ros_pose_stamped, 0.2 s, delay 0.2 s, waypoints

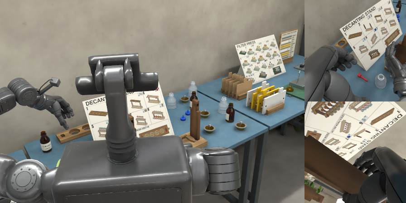R 548 13 191, 51 -86 0, 86 51 1, 50, tips 16 14 124, 21 79 126, 4 80 125, -13 79 121, -27 89 109. L 439 231 347, 0 -42 -91, -100 0 0, 73, tips 15 -3 125, 21 -90 126, 3 -91 125, -13 -91 122, -28 -92 108. Base. Camera -563 -50 910, 89 -3 -45, -6 -100 -4
right_pose: {position: {x: 0.5483, y: 0.0125, z: 0.1914}, orientation: {x: 0.351, y: 0.612, z: -0.349, w: 0.616}}
right_gripper: {position: 0.0500}
right_thumb: {thumb_x: 0.0156, thumb_y: 0.0145, thumb_z: 0.1245}
right_index: {index_x: 0.0206, index_y: 0.0794, index_z: 0.1255}
right_middle: {middle_x: 0.0040, middle_y: 0.0795, middle_z: 0.1255}
right_ring: {ring_x: -0.0127, ring_y: 0.0795, ring_z: 0.1214}
right_little: {little_x: -0.0275, little_y: 0.0888, little_z: 0.1093}
left_pose: {position: {x: 0.4390, y: 0.2307, z: 0.3473}, orientation: {x: 0.692, y: -0.689, z: 0.153, w: 0.151}}
left_gripper: {position: 0.0726}
left_thumb: {thumb_x: 0.0148, thumb_y: -0.0030, thumb_z: 0.1246}
left_index: {index_x: 0.0208, index_y: -0.0905, index_z: 0.1255}
left_middle: {middle_x: 0.0035, middle_y: -0.0907, middle_z: 0.1254}
left_ring: {ring_x: -0.0129, ring_y: -0.0910, ring_z: 0.1216}
left_little: {little_x: -0.0278, little_y: -0.0925, little_z: 0.1081}
base: {forward: 0.0000, left: 0.0000, turn_left: 0.000}

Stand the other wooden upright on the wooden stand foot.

right_pose: {position: {x: 0.5484, y: 0.0123, z: 0.1859}, orientation: {x: 0.351, y: 0.615, z: -0.349, w: 0.614}}
right_gripper: {position: 0.0363}
right_thumb: {thumb_x: 0.0159, thumb_y: 0.0485, thumb_z: 0.1155}
right_index: {index_x: 0.0204, index_y: 0.0617, index_z: 0.1221}
right_middle: {middle_x: 0.0040, middle_y: 0.0679, middle_z: 0.1225}
right_ring: {ring_x: -0.0125, ring_y: 0.0754, ring_z: 0.1208}
right_little: {little_x: -0.0273, little_y: 0.0890, little_z: 0.1096}
left_pose: {position: {x: 0.4391, y: 0.2316, z: 0.3470}, orientation: {x: 0.691, y: -0.689, z: 0.155, w: 0.153}}
left_gripper: {position: 0.0730}
left_thumb: {thumb_x: 0.0148, thumb_y: -0.0033, thumb_z: 0.1246}
left_index: {index_x: 0.0207, index_y: -0.0910, index_z: 0.1255}
left_middle: {middle_x: 0.0035, middle_y: -0.0908, middle_z: 0.1254}
left_ring: {ring_x: -0.0128, ring_y: -0.0911, ring_z: 0.1215}
left_little: {little_x: -0.0277, little_y: -0.0923, little_z: 0.1082}
base: {forward: -0.0003, left: 0.0007, turn_left: -0.001}
